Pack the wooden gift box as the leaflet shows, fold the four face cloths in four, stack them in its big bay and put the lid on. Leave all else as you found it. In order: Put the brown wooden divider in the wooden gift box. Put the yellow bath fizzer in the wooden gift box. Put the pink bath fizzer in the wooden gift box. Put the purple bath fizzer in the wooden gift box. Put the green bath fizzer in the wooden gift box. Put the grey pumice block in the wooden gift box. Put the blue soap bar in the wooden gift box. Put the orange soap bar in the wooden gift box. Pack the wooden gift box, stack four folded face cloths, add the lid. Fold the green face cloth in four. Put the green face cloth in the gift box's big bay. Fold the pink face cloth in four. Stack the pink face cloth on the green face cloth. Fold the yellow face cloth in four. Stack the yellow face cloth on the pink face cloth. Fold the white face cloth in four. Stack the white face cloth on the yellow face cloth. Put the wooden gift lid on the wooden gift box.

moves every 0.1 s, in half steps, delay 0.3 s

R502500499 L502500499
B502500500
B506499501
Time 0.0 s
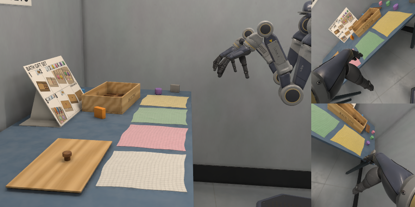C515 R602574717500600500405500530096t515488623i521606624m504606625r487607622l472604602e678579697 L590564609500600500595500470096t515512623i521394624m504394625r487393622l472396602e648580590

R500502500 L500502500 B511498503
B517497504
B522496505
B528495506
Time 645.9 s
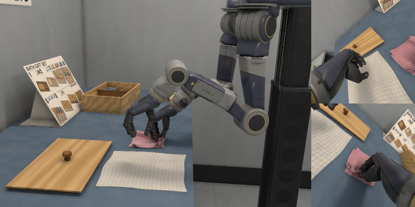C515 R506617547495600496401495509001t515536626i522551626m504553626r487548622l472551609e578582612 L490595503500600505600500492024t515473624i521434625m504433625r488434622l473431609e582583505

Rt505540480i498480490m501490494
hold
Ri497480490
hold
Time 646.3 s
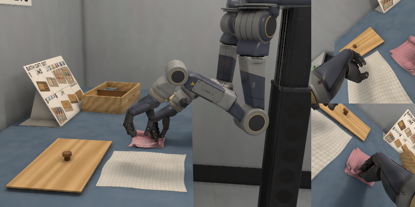C515 R506617547495600496401495509000t515539625i522551626m503552626r487547622l472549609e578582612 L490595503500600505600500492024t515473624i521434625m504433625r488434622l473431609e582583505

hold
R502500500
R500492500
R498484500
R498478500i498479490
R498474501
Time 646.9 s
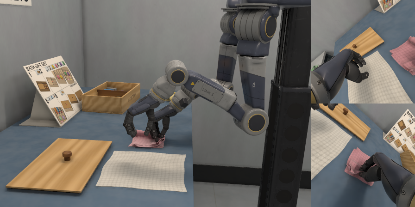C515 R506617547495600496401495509000t514540625i521551626m505553626r487547622l472549609e577582612 L490595503500600505600500492024t515473624i521434625m504433625r488434622l473431609e582583505

R498474501
R498480500
R500486500
R500492500
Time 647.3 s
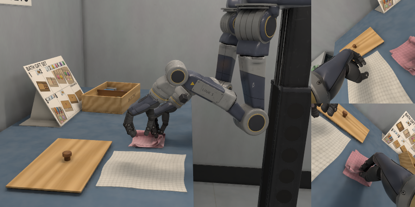C515 R505613547495600496400495509000t514540625i521551626m505553626r487547622l472549609e576582612 L490595503500600505600500492024t515473624i521434625m504433625r488434622l473431609e582583505

hold
hold
hold
hold
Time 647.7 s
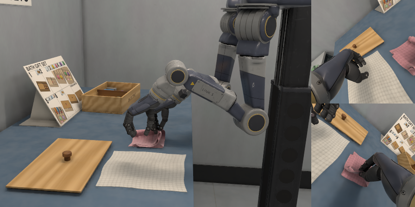C515 R505609547495600496401495509000t514540625i521551626m505553626r487547622l472549609e574582611 L490595503500600505600500492024t515473624i521434625m504433625r488434622l473431609e582583505

R500506500
R500510502
R500514502
R498518501
R498518501
R498518500
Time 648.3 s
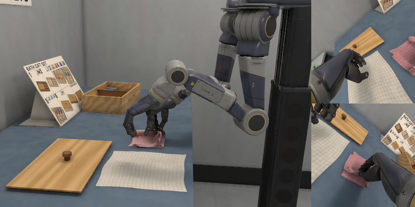C515 R505610547495600496400495509000t514540625i521551626m505553626r487547622l472549609e575582611 L490595503500600505600500492024t515473624i521434625m504433625r488434622l473431609e582583505

R500518500
R504516501
R504512501
R502510499
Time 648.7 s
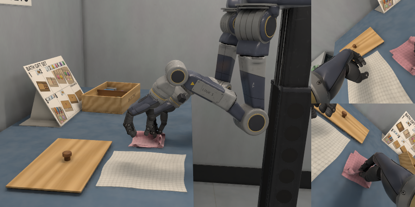C515 R504614547495600496400495509000t514540625i521551626m505553626r487547622l472549609e575582611 L490595503500600505600500492024t515473624i521434625m504433625r488434622l473431609e582583505

R502506500
hold
R502502500
hold
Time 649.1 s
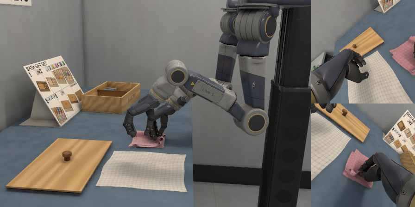C515 R504616547495600496401495509000t514540625i521551626m505553626r487547622l472549609e576582612 L490595503500600505600500492024t515473624i521434625m504433625r488434622l473431609e582583505

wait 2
Rt505531484i498483492m500491495r500502500l500501500
R502502500t502514493i499496497m499500498r500508500l499505500
Rt501495499i500512501m499509500r500514500l499517501
Rt501489500i500513500m499511500l500513500
Rt501485501i500512499m500511500r500509500
Rt500490501i500505499m500505500r500506500l501505499
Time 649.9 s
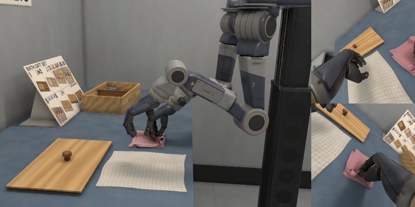C515 R504616547495600496400495509000t514541624i521552626m505553625r487550622l472551609e576582612 L490595503500600505600500492024t515473624i521434625m504433625r488434622l473431609e582583505

Rt500497500
Ri500499500r500502500
R502500500t500501500
R504500499
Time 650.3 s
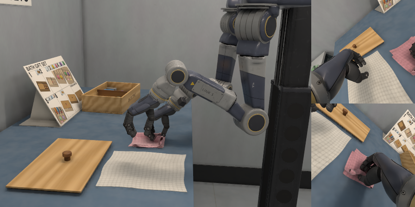C515 R504616547495600496400495509021t515529624i521565625m504565625r487563622l472564609e576582612 L490595503500600505600500492024t515473624i521434625m504433625r488434622l473431609e582583505

R506500500t500504500r500495500l500495500
Rt501508498i500498499m500498499
R504502501t501510497i500496499m500497499
R504500501t500507498
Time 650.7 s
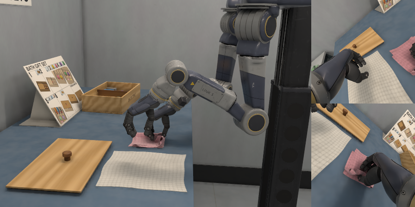C515 R505616547495600496401495509020t515529624i521564625m504565625r487565622l472567609e577582612 L490595503500600505600500492024t515473624i521434625m504433625r488434622l473431609e582583505

R504496499t500501500i500499500m500499500r500501500
R504490499t499494502i500504501m500503501r500505500l500504500
R504482499t499488502i500507501m500506501r500508500l500508500
R504474501t499488502i500507501m500507501r500508500l500509500
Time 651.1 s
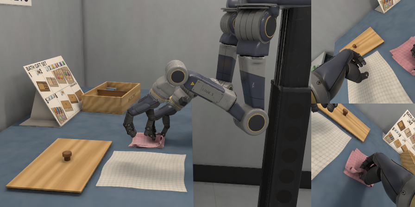C515 R505616547495600496401495509008t516539622i521561624m504562624r487560622l472562609e577582612 L490595503500600505600500492024t515473624i521434625m504433625r488434622l473431609e582583505

R502472500
R502472500500498500500t500498500i500500501m500499500r500501500l500501500
R501478502500492500500t501495500i500504500m500503500r500504500l500504500
R499484506500486500500
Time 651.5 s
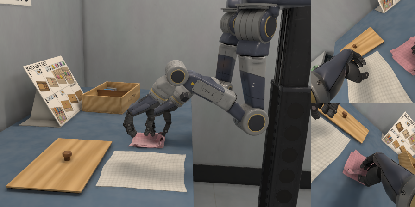C515 R506611547495600496401495509026t515527624i521568625m504568625r487568622l472570609e576582612 L490595503500600505600500492024t515473624i521434625m504433625r488434622l473431609e582583505

R498490508500478498500t500496500m500504500
R498494510500470498500
R498498510500466500500
R498498510500466500500
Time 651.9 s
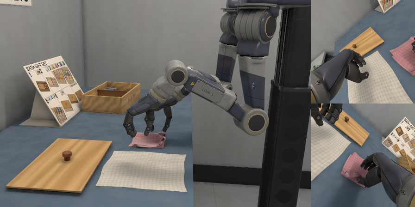C515 R506607548495600496400495501034t515522624i521571625m504571625r487572622l472574609e576582612 L490595503500600505600500492024t515473624i521434625m504433625r488434622l473431609e582583505

R495498511500466500500
R495498511500466500500
R496498509500468500500
R496496509500468502500
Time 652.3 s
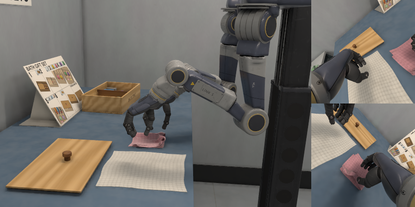C515 R505606550497600495403496475036t515521624i521572625m504572625r487573622l472575609e581583613 L490595503500600505600500492024t515473624i521434625m504433625r488434622l473431609e582583505

R495496511500466502500
R495498511500466500500
R495500511500466500500
R495500511500466500500
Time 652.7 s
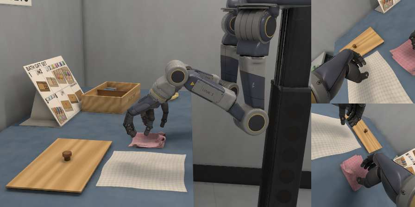C515 R504605552498600494413496452036t515521624i521572625m504572625r487573622l472575609e583583613 L490595503500600505600500492024t515473624i521434625m504433625r488434622l473431609e582583505

R495500511500468500500
R496504509500468500500
R496508509500466500500e474496512
R495508511500466500500
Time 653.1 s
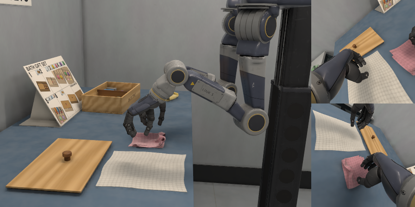C515 R502604554500600494428496431036t515521624i521572625m504572625r487573622l472575609e581583614 L490595503500600505600500492024t515473624i521434625m504433625r488434622l473431609e582583505

R495508511500466500500
R496510509498466500500
R495510511498468500500
R495510511500468500500
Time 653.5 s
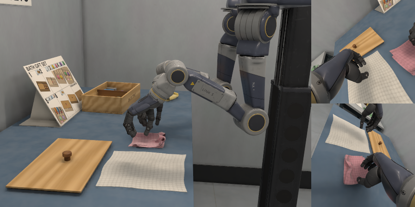C515 R501606556501600494448496415036t515521624i521572625m504572625r487573622l472575609e576582616 L490595503500600505600500492024t515473624i521434625m504433625r488434622l473431609e582583505

R496510509500466500500
R496510509500466500500
R496508509500472500500
R498506508498480501500
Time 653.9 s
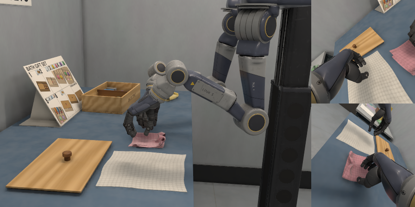C515 R500608559503600494475495403036t515521624i521572625m504572625r487573622l472575609e568580618 L490595503500600505600500492024t515473624i521434625m504433625r488434622l473431609e582583505

R501504504498488501500
R500502502500496500500
hold
hold
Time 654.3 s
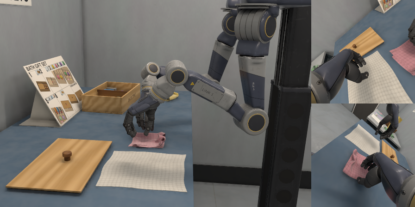C515 R499609560503600494490494401036t515521624i521572625m504572625r487573622l472575609e564579620 L490595503500600505600500492024t515473624i521434625m504433625r488434622l473431609e582583505

hold
R504506501
R501512502
R499520506498500500500
R499522506
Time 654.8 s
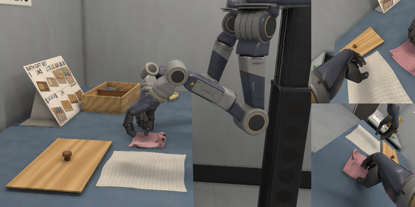C515 R498609560504600494491495401036t515521624i521572625m504572625r487573622l472575609e563578620 L490595503500600505600500492024t515473624i521434625m504433625r488434622l473431609e582583505

R501520504498500501500
R502520500
R502520499
R502518499
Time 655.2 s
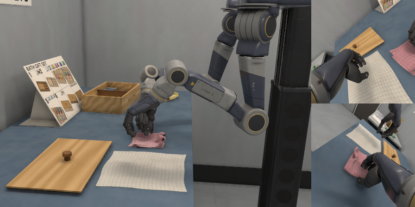C515 R498613561504600493491494401036t515521624i521572625m504572625r487573622l472575609e564579620 L490595503500600505600500492024t515473624i521434625m504433625r488434622l473431609e582583505

R502514500
R502510500
hold
hold
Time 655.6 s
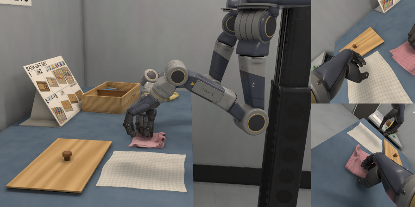C515 R498617561504600493491493401036t515521624i521572625m504572625r487573622l472575609e565579619 L490595503500600505600500492024t515473624i521434625m504433625r488434622l473431609e582583505

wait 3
R500502498t500505500i500495500m500495500r500494500l500495500
R501502494
R501502494t500505500i500495500m500495500r500494500l500495500
R500502494t500504500i500495500m500495500r500494500l500495500
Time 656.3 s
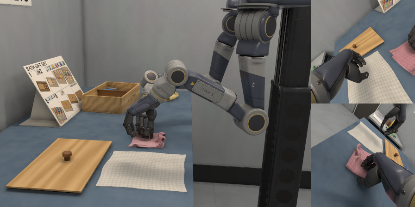C515 R498618561503600493491493401036t515521624i521572625m504572625r487573622l472575609e565579619 L490595503500600505600500492024t515473624i521434625m504433625r488434622l473431609e582583505

R500502494t500504500i500495500m500495500r500494500l500495500
R501502494t500504500i500495500m500495500r500494500l501495500
R501502494t500504500i500495500m500495500r500494500l501495500
R501502494t500504500i500495500m500495500r500494500l500495500
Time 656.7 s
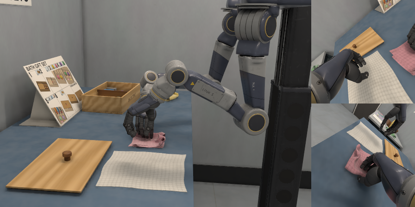C515 R498618560503600493491493401022t515527624i521564625m504565625r487563622l472567609e564579619 L490595503500600505600500492024t515473624i521434625m504433625r488434622l473431609e582583505

R501502494t500504500i500495500m500495500r500494500l500495500
R501504494t500505500i500495500m500495500r500494500l500495500
Rt500505500i500494500m500495500r500494500l500495500
Rt500506500i500494500m500495500r500494499l500495500
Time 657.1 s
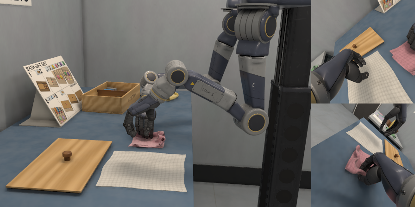C515 R498618558503600493491493401013t515531624i521559626m504560625r487557622l472561609e564579619 L490595503500600505600500492024t515473624i521434625m504433625r488434622l473431609e582583505

Rt500507500i500494500m500495500r500495499l500495500
R502504500t500504499i500493499m500495500l500495500
Ri500493498m500494500l500495500
Rm500494500
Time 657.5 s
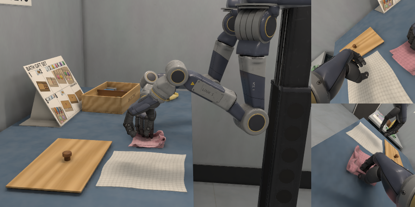C515 R498618558503600493491493401006t515533625i521554626m504555626r487550622l472555609e564579619 L490595503500600505600500492024t515473624i521434625m504433625r488434622l473431609e582583505

Rt501507498i500497499m500499499
Rt502521494i499492497m500496497l501499500
Rt504534487i498486493m501493495
Rt505541481i497481491m501490495
hold
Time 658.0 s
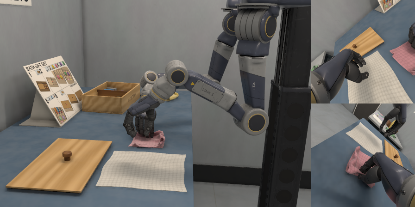C515 R498617557503600493491493401002t514532625i521548625m504550626r487547621l472550609e564579619 L490595503500600505600500492024t515473624i521434625m504433625r488434622l473431609e582583505

hold
hold
R500500500i497480490
R500492498
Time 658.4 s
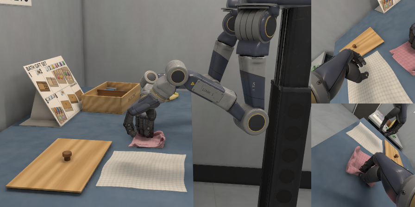C515 R498617558503600493491493401000t514536625i521549625m504552626r487547621l473549609e564579619 L490595503500600505600500492024t515473624i521434625m504433625r488434622l473431609e582583505

R501484496
R501478496
R501474496
R501474496
